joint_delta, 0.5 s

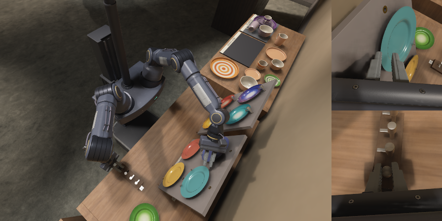R joints 38 62 -42 121 116 71 -1, 296 -422 66, 66 12 -74, 18 -98 0, 17. L joints -35 64 -24 45 39 49 125, 675 -165 410, 35 -62 -71, -87 -49 1, 17. Torso joints 570. Base. Camera 589 -441 1147, -27 43 -86, 78 62 6

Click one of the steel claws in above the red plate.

R417450467561482487422483 L478362489732500492407533 B500500500
